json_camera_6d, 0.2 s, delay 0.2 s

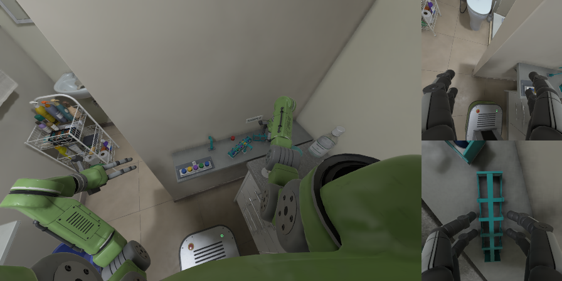R 355 -25 876, 1 56 83, 6 -83 56, 53, tips 18 -35 146, 18 35 147, -18 35 146, -18 -35 146. L -391 130 581, 8 1 100, 88 -47 -7, 126, tips 18 74 147, 18 -74 147, -18 -74 147, -18 74 147. Base. Head -16 53. Camera 1620, 0 -60 -80
{"right": {"position": [0.355, -0.025, 0.876], "rotation": [-0.998, -0.043, 0.039, 0.058, -0.825, 0.562], "gripper": 0.053, "thumb": [0.018, -0.035, 0.146], "index": [0.018, 0.035, 0.147], "middle": [-0.018, 0.035, 0.146], "ring": [-0.018, -0.035, 0.146]}, "left": {"position": [-0.391, 0.130, 0.581], "rotation": [-0.467, -0.883, 0.047, 0.880, -0.469, -0.071], "gripper": 0.126, "thumb": [0.018, 0.074, 0.147], "index": [0.018, -0.074, 0.147], "middle": [-0.018, -0.074, 0.147], "ring": [-0.018, 0.074, 0.147]}, "base": [0.000, 0.000, 0.000], "head": [-0.280, 0.924]}

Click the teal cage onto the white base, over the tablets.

{"right": {"position": [0.354, -0.024, 0.877], "rotation": [-0.998, -0.043, 0.038, 0.057, -0.825, 0.562], "gripper": 0.042, "thumb": [0.018, -0.030, 0.146], "index": [0.018, 0.030, 0.147], "middle": [-0.018, 0.030, 0.146], "ring": [-0.018, -0.030, 0.146]}, "left": {"position": [-0.392, 0.130, 0.581], "rotation": [-0.467, -0.883, 0.047, 0.880, -0.469, -0.071], "gripper": 0.126, "thumb": [0.018, 0.074, 0.147], "index": [0.018, -0.074, 0.147], "middle": [-0.018, -0.074, 0.147], "ring": [-0.018, 0.074, 0.147]}, "base": [0.000, 0.000, 0.000], "head": [-0.279, 0.924]}
